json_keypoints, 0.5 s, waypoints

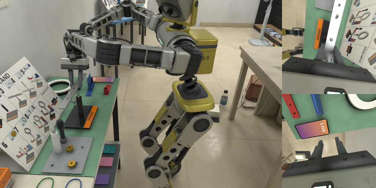R 469 -314 897, 0 0 -100, 99 -11 0, 40. L 500 65 962, 5 25 -97, 98 -18 0, 27. Base. Camera 324 1006 1472, -11 -85 -52, -99 12 1
{"right": {"points": [468.9, -314.6, 1016.9, 438.8, -311.2, 897.0, 498.3, -317.6, 896.8]}, "left": {"points": [493.7, 34.7, 1078.3, 523.0, 60.5, 962.3, 476.6, 69.1, 962.2]}, "base": [0.0, 0.0, 0.000]}

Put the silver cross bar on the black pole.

{"right": {"points": [468.7, -314.4, 1017.1, 438.6, -311.1, 897.2, 498.1, -317.4, 897.0]}, "left": {"points": [479.2, 37.7, 1067.9, 495.0, 66.0, 951.9, 475.3, 69.6, 951.8]}, "base": [0.0, -0.1, 0.000]}
